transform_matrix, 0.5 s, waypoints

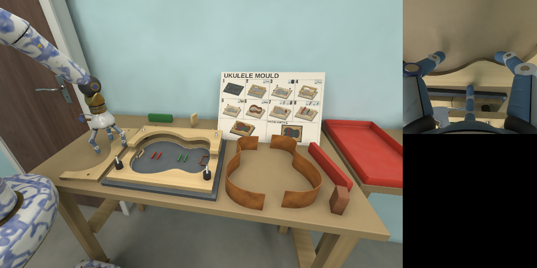R 463 -72 30, 0 -2 -100, 91 -41 1, 99, tips 0 -59 146, 51 30 147, -47 28 147. Base. Camera -119 -612 463, 84 20 -51, 21 -98 -4
matrix: 0.410 0.912 0.002 0.463 0.912 -0.410 -0.022 -0.072 -0.019 0.010 -1.000 0.030; gripper: 0.099; thumb: 0.000 -0.059 0.146; index: 0.051 0.030 0.147; middle: -0.047 0.028 0.147
base: 0.000 0.000 0.000

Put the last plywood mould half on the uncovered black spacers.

matrix: 0.411 0.912 0.000 0.491 0.912 -0.411 0.002 -0.091 0.002 -0.001 -1.000 0.047; gripper: 0.102; middle: -0.051 0.029 0.147
